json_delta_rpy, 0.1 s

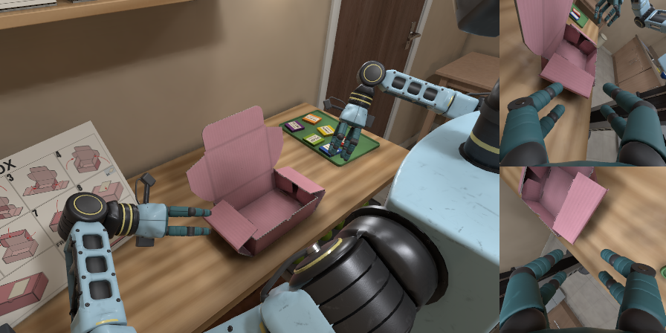R 398 -251 139, -11 52 -84, 55 -68 -49, 51, tips 19 -35 131, 19 33 131, -19 32 131, -19 -33 131. L 438 198 141, -19 -85 -49, -81 -14 57, 55, tips 19 36 131, 19 -36 131, -19 -35 131, -19 35 131. Base. Camera 7 426 659, 59 -52 -61, -66 -75 1

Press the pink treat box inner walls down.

{"right": {"position": {"x": 9.2, "y": 3.5, "z": -4.1}, "rotation": {"roll": 4.3, "pitch": 2.2, "yaw": -4.1}, "grip": 0.50}, "left": {"position": {"x": 4.4, "y": -1.6, "z": -3.8}, "rotation": {"roll": -0.3, "pitch": 5.2, "yaw": 5.2}, "grip": 0.50}}
